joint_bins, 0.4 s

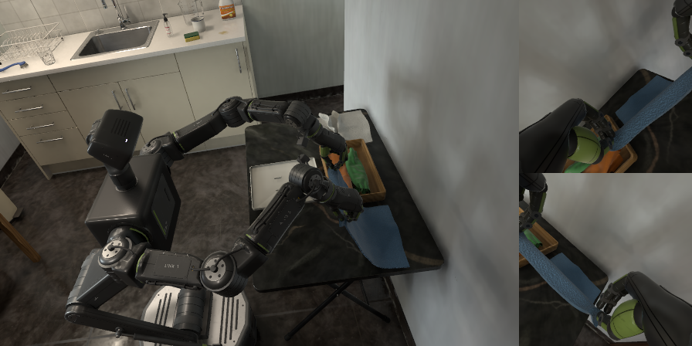R joints 98 22 -72 65 69 -80 31, 650 -111 230, 0 0 -100, 98 18 0, 2, tips 16 39 123, 23 56 125, 6 56 125, -10 43 56, -22 42 51. L joints 106 22 -86 65 77 -75 37, 650 106 230, 0 0 -100, -99 13 0, 0, tips 17 -43 122, 23 -51 124, 7 -55 125, -10 -43 56, -22 -42 51. Torso joints 252. Base. Camera 529 -786 1029, -10 74 -66, 99 0 -15

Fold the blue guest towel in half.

144 128 133 129 136 111 129 0 128 128 128 128 128 128 128 128 128 128 128 128 128 128 128 143 128 136 128 134 110 126 0 128 128 128 128 128 128 128 128 128 128 128 128 128 128 128 128 128 128 128
